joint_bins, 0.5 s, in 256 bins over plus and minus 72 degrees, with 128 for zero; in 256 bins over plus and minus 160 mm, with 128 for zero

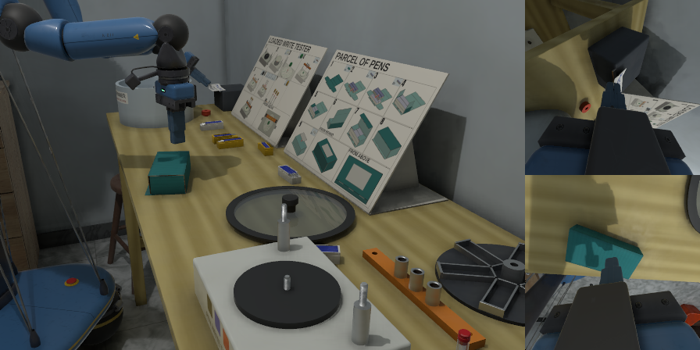R joints -6 33 62 0 -95 -40, 623 -161 108, 0 -1 -100, 72 -69 0, 0. L joints 60 12 75 49 -66 24, 472 582 93, 79 -1 -61, 61 11 79, 0. Torso joints 764. Base. Camera 991 -1143 413, -17 92 -36, 98 18 -1

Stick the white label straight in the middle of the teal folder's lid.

128 128 128 128 128 128 0 126 126 133 121 129 131 0 128 128 128 128
